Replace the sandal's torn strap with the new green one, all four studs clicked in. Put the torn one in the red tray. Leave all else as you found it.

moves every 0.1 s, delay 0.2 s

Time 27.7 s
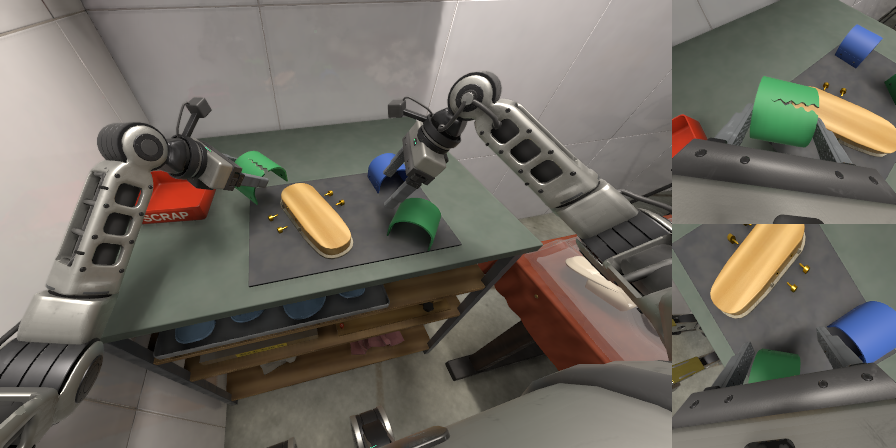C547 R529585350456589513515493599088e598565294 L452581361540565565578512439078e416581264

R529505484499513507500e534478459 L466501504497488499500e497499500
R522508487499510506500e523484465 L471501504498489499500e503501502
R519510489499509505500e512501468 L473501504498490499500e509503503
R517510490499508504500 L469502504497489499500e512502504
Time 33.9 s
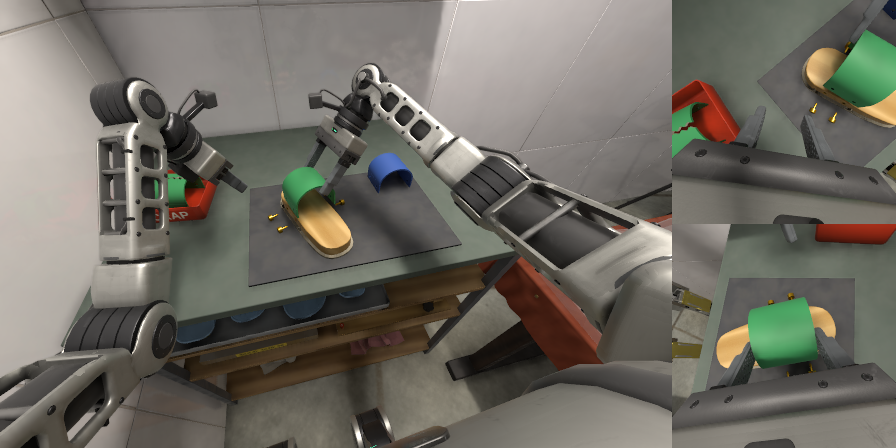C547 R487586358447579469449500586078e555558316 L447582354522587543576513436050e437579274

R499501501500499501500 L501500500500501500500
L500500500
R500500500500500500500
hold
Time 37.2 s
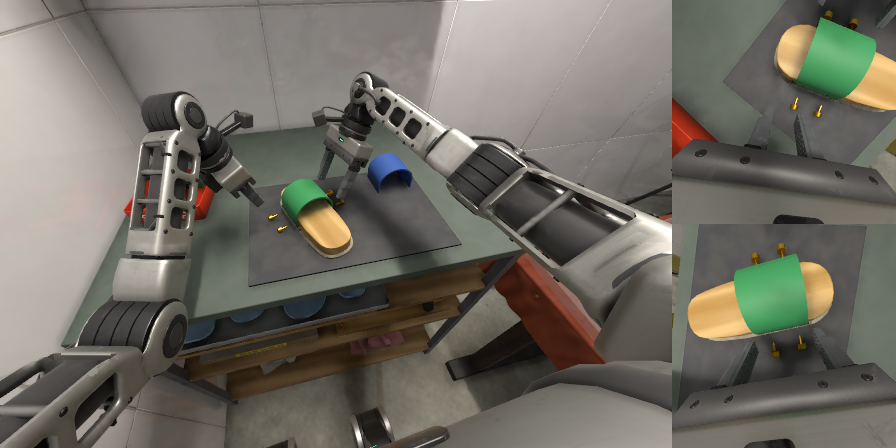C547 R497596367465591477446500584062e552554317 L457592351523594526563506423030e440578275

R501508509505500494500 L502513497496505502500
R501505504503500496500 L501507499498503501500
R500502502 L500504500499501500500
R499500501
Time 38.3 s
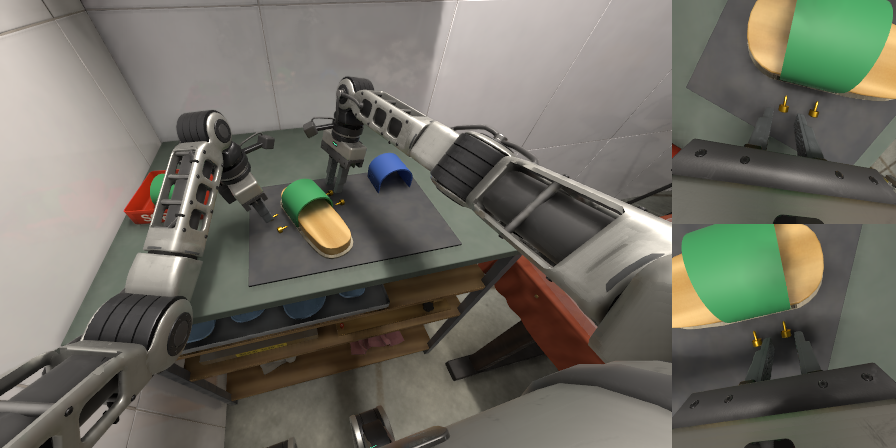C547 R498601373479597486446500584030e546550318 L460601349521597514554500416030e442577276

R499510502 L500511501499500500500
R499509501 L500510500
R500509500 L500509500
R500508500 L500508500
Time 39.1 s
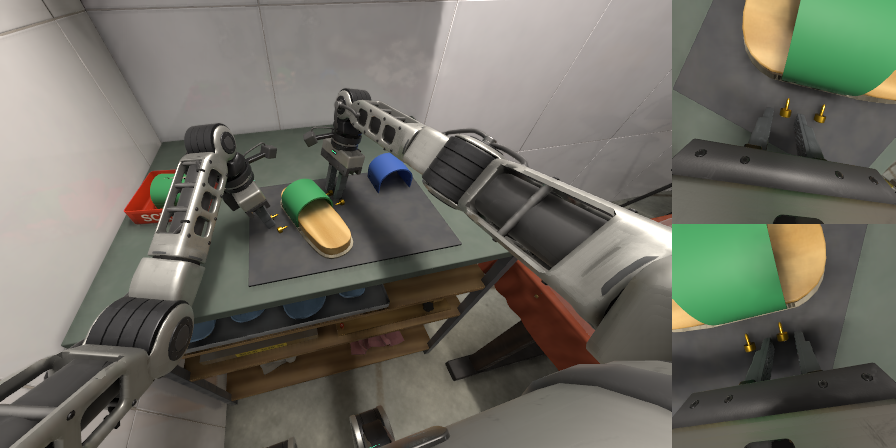C547 R498607374480597487447500585030e543551318 L460607350521597513554500416030e442578275

hold
hold
hold
hold
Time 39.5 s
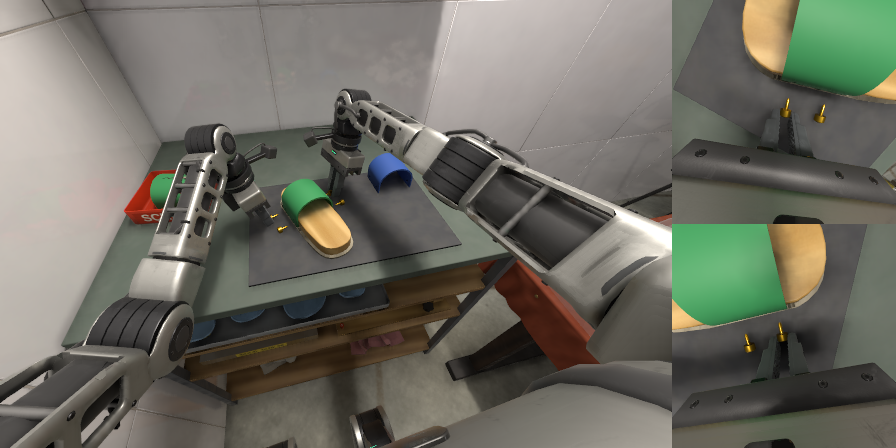C547 R498607374479597487447500585012e543551318 L460607350521597514554500416013e442578275

hold
R500497500502500501500 L501499501498500500500
R499494499505500503500 L502496501497500500500
R498494499510500505500 L504494502496500499500
R497496497514500507500 L505494502495500498500
R497497497513500507500 L505495502495500498500
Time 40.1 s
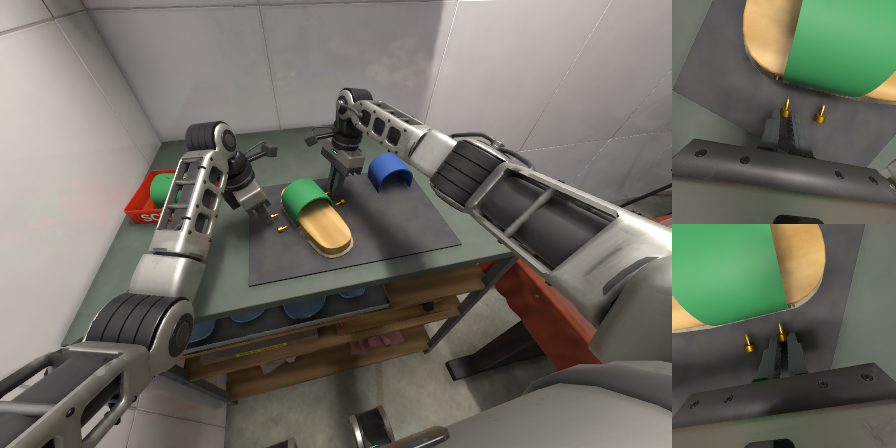C547 R498606374479597489447498585011e548553317 L460606350521597512554499416013e443577276

R497498497510500505500 L505497502495500499500
R497498498507500503500 L504499501496500499500
L502499501497500499500
R500500500501500501500
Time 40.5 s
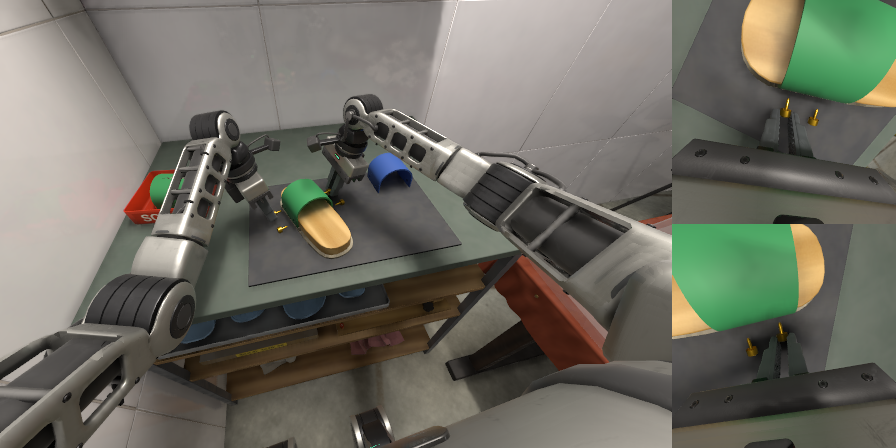C547 R496604373470595508448476582011e561560314 L462604351523597504554491416013e444572280

hold
R500500500
hold
hold
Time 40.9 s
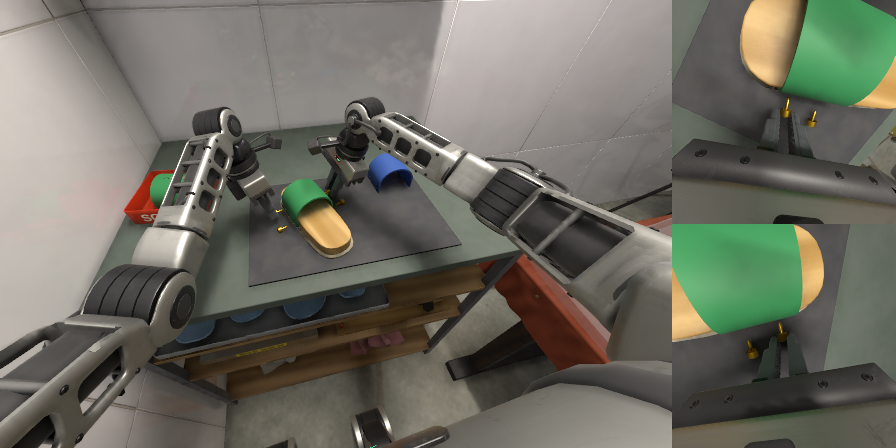C547 R496604372468594511449473581011e563561314 L463604351524597501554488417013e444570281

R497500498500499500500 L503500501500502500500
R495499497500498500500 L505500503
R494500496 L506500504
R494500496 L507500505
R492500495 L509500505
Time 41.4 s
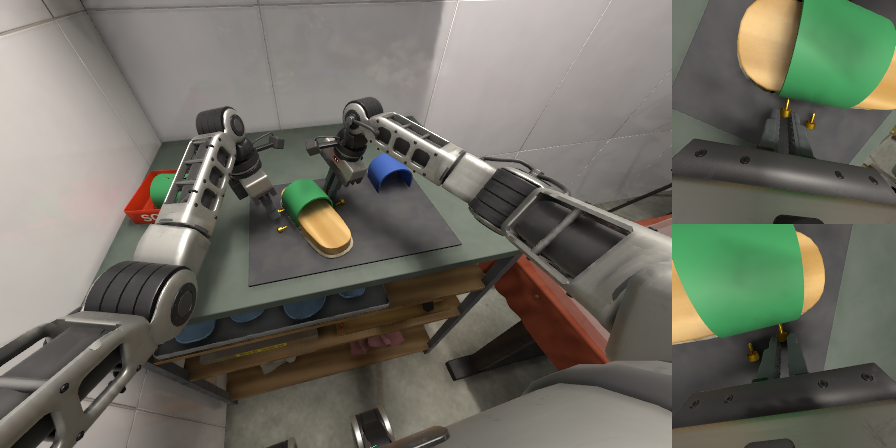C547 R495604372468594511447473580011e562561314 L464604352524597501552488416013e445569281

R491500494500500501500 L510500505501501499500
R491500494499500502500e495506498 L510500504501500498500
R489500494498500503500e495505498 L512500504502500497500e499498501
R485500492498499504500e494504499 L516500506503500496500e499498501
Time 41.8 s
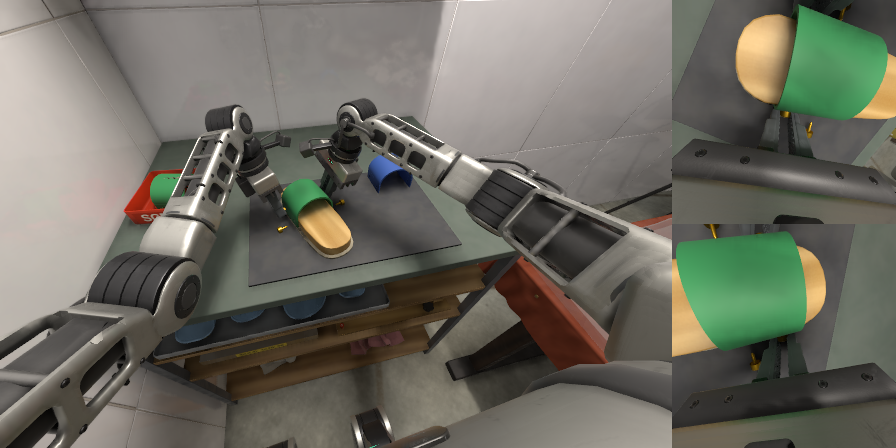C547 R492604370468594511448472581011e561561314 L467604353524597501552488415013e446566283

R481500490497498505500 L520500507503501495500e502498501
R480500489
hold
L519500505
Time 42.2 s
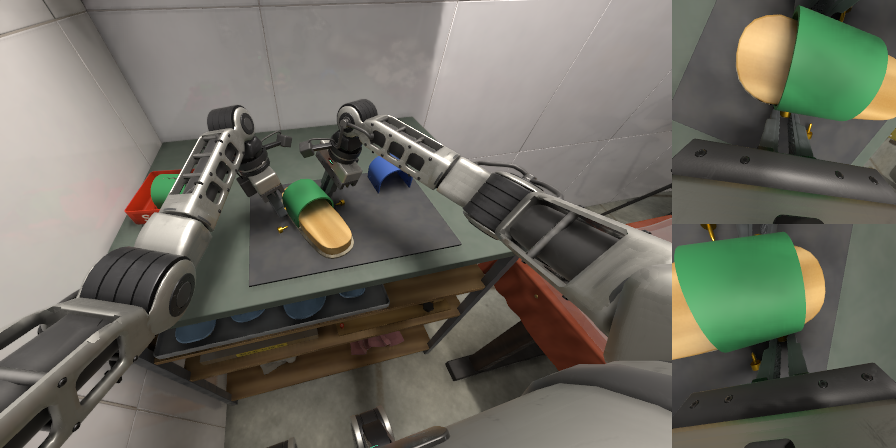C547 R492604370468594511449473582011e561563314 L468604354524597501553488416013e445565284

hold
R481500489 L518500505
R486500492498497504500 L514500504503501496500
R491500495499497503500 L509500502502501497500
R496500498500498502500 L504500501501501499500
R500500500500498500515 L500500499500501500513
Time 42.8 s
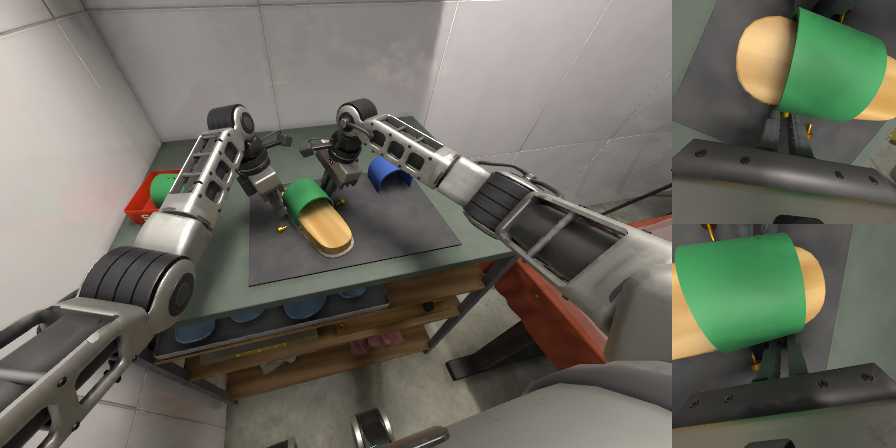C547 R492604370468594511449473582011e561562314 L468604354524597501553488416013e445565283

R501500501500499500500 L499500499
hold
hold
R502499500500500500504 L499500500
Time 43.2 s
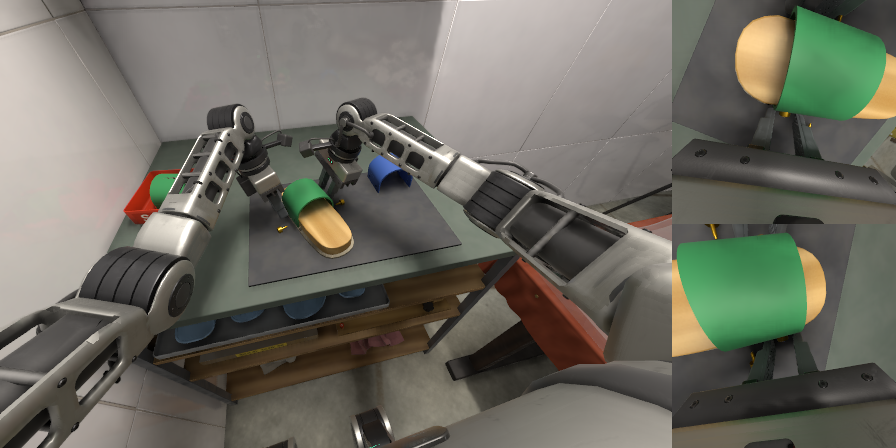C547 R492604370468594511447473580026e561562314 L467604353524597500552488415026e445565283

R507495503 L495497497
R512491505498500500500 L491494492500500500504
R516492500494500497500 L493494487502499501500
R518496492489501495500 L497496482504499501500
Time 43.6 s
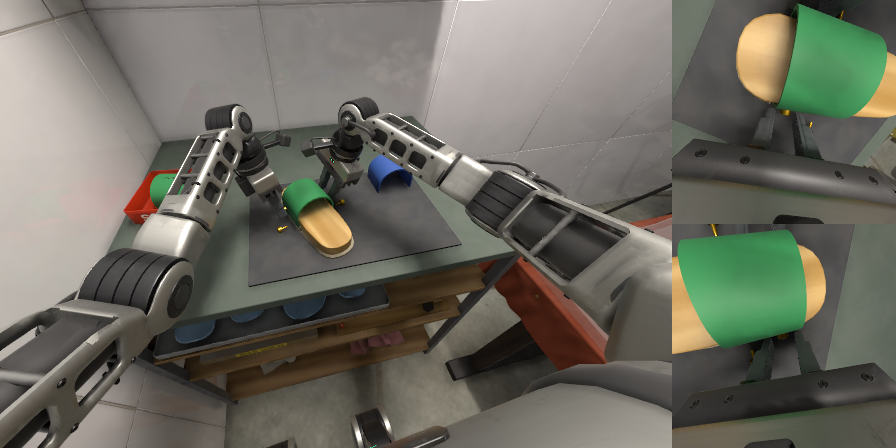C547 R494603371468594511447473580030e561562314 L467603353524597501552488415026e444566283

R518499487487501494500 L502498479506500501500
R517500487487501494500 L503499479506500502500
R512500490490500495500 L504499483505499502500
R507501493493500497500 L504500488503499501500
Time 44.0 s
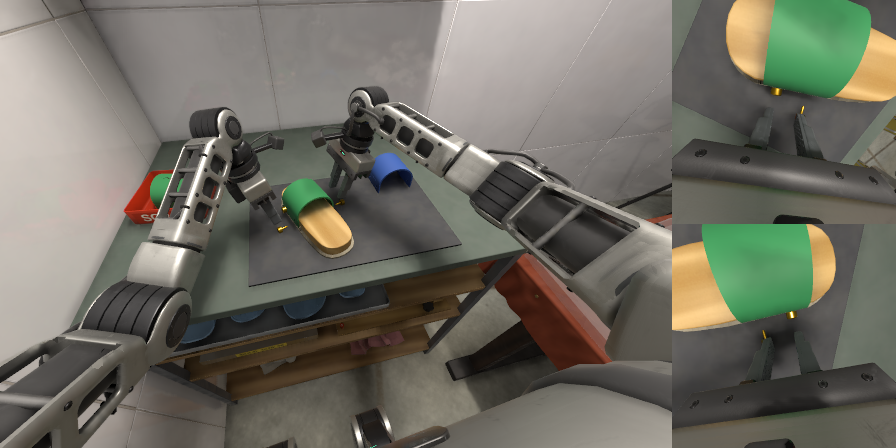C547 R501601368474596498447487584030e562559315 L465601346523597507553494415030e442576277

R504501496496500498500 L502501494502500500500
L501501497
R501500500
hold
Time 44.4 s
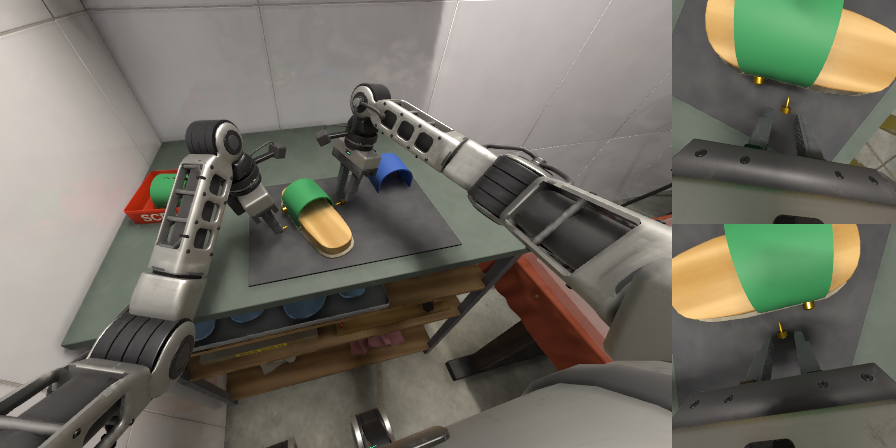C547 R505601365479597487447499585030e561557316 L466601340521597513553499415030e442582271

hold
L500499499
hold
L500500500
hold
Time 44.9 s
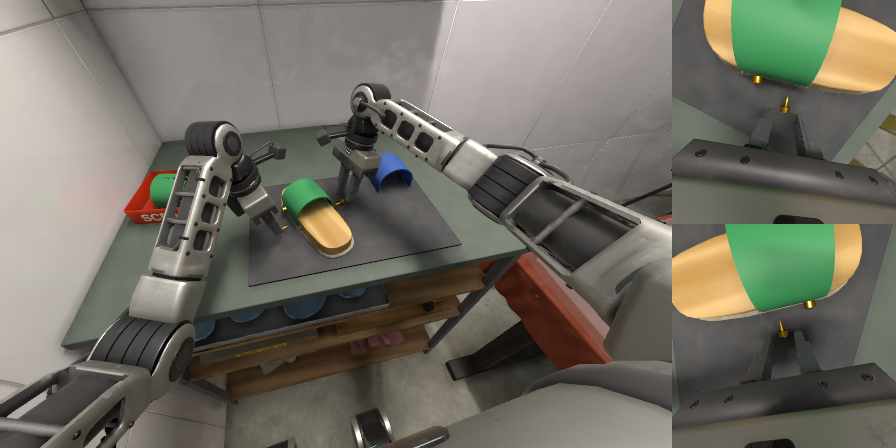C547 R505601365479597487447499585030e561557316 L466601340521597513553499415030e442583271

hold
R500506499499501499500 L501506501500501501500
R500512499 L501512501501502501500
R500514499500500500500 L500514500500502500500
R500512500 L500512500
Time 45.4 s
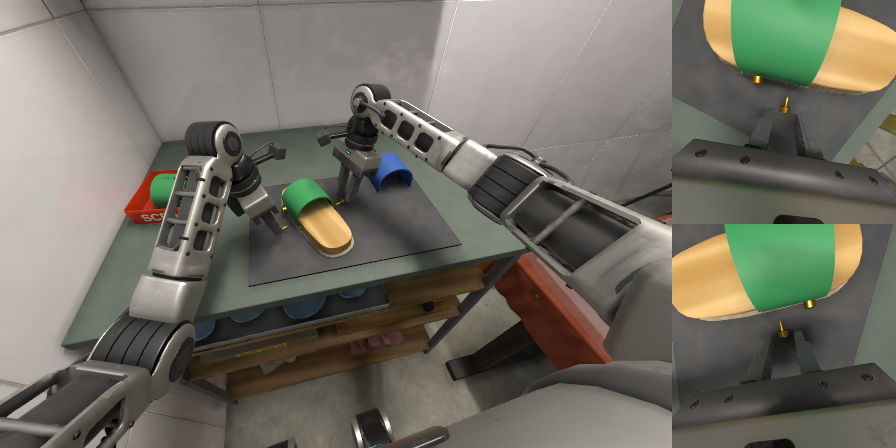C547 R505602365479597487447500585030e561557316 L467602340521597513553500415030e442583271

R501507500 L500507500
L500503500
R500501500
R500501500500500500470 L500501500500500500470
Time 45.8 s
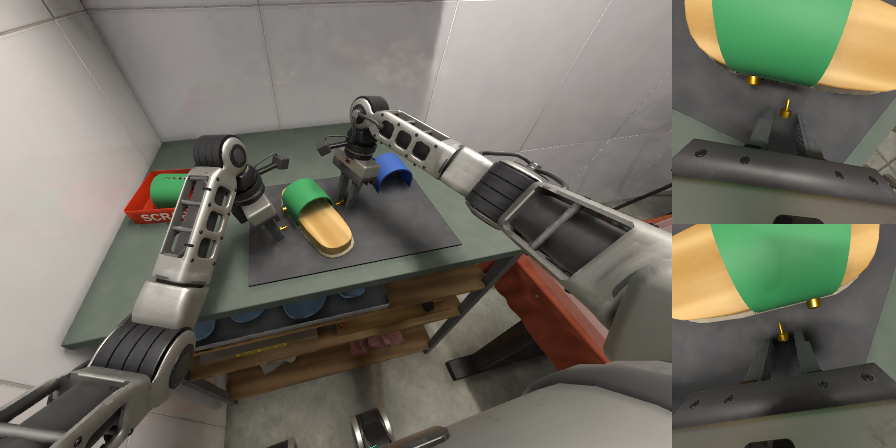C547 R505607365479597487447500585030e561559315 L467607340521597512551500414030e442584270

hold
hold
hold
hold
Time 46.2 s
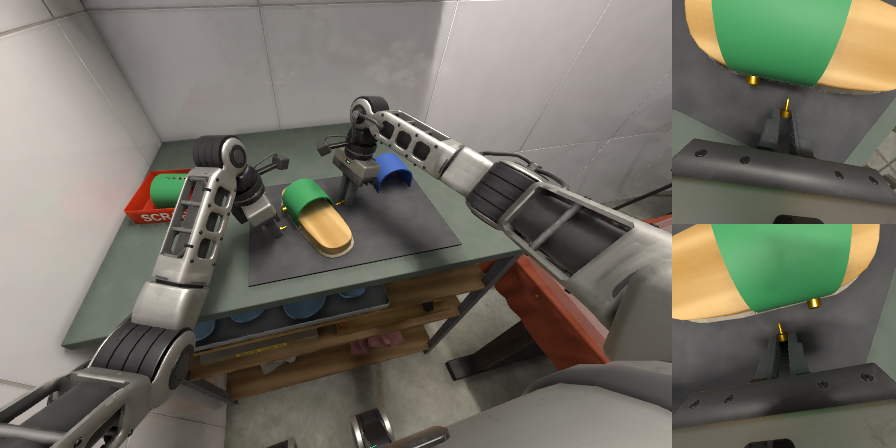C547 R505607365479597487447500585013e561559315 L467607340521597513551500414013e442584270

hold
R500497500501500501500 L500499500
R499494499504500502500 L501497501
R497494499508500504500 L502495501499500500500
R496496498512500506500 L502494501499499500500
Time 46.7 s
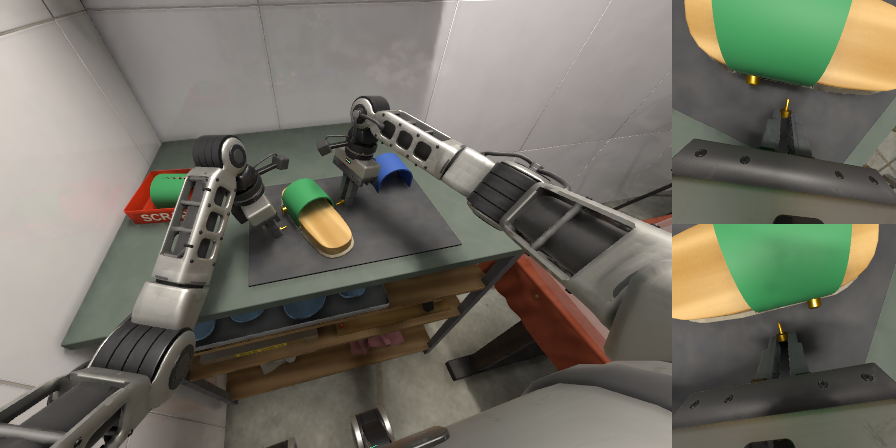C547 R505606364478597488447498585013e561559315 L467607340521597512551500414011e442584269

R496498498514500507500 L503496502498499500500
R496498498513500507500 L504498502497499500500
R497499498511500506500 L505498502497498501500
R497499499509500504500 L504498502498498501500
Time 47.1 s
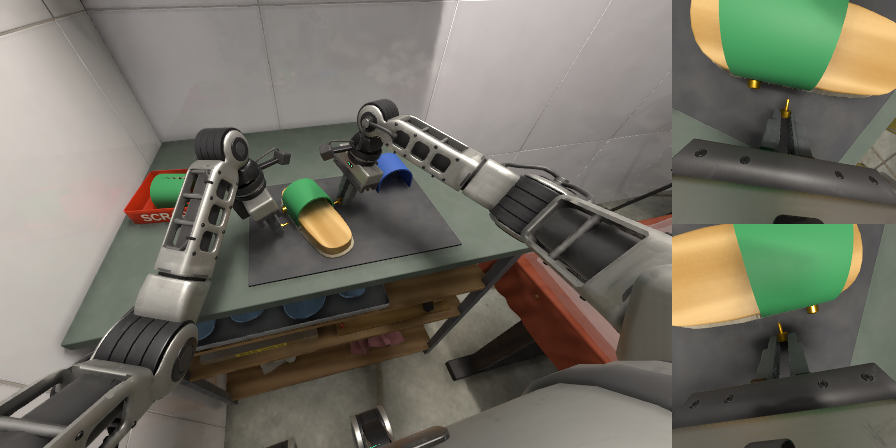C547 R503605364470595506448479583013e570562312 L468605341521597510552498415011e443583271

R498499499505500503500 L503499501498499500500
R499499499503499502500 L501500501
R500500500
hold
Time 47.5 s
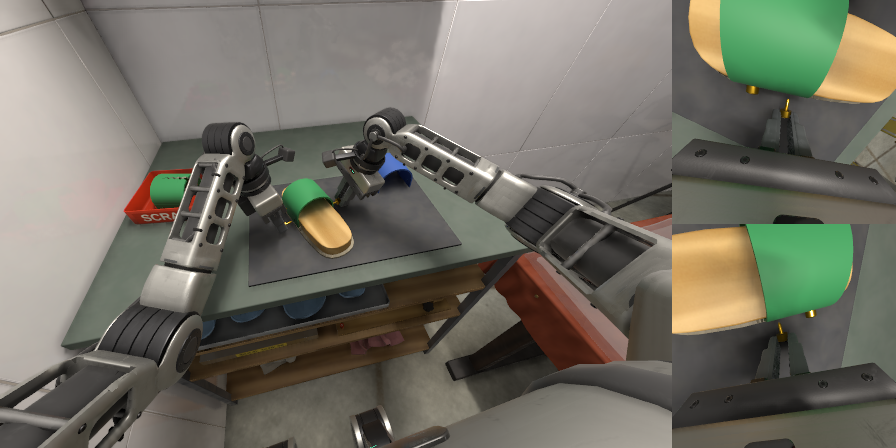C547 R502604363465592516450467580013e576565308 L469604341520598507554495416011e445580273

hold
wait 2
R498500498500502500500 L502500501500501500500
R496500497500503500500 L505500503500503500500
R494500496 L507500504e498494505
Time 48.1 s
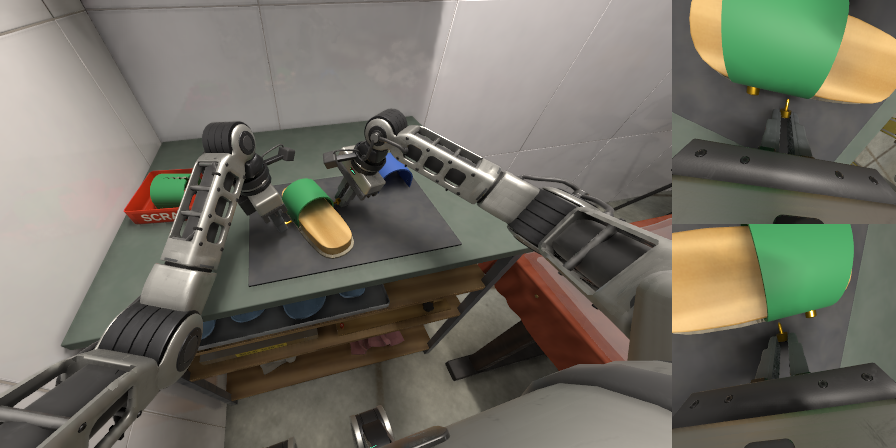C547 R502604363464592517449466579013e576565308 L469604342520598507554495416011e445580273

R493500495 L507500504e496494505
R492500495 L507500504e498495504
R492500495 L509500505501500499500e500495504
R491500494499500502500 L510500505501500498500
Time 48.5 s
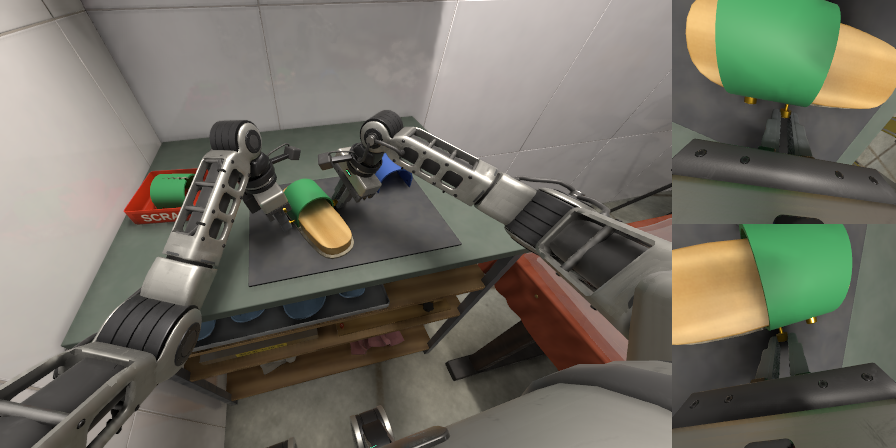C547 R500604362465592518451466580013e576566308 L472604343520598506552495415011e444578275

R489500494498500503500e495506499 L512500504502500497500
R485500491498499504500 L516499505503500496500
R481500489497498505500 L519499506503501495500
R480500489 L520499506
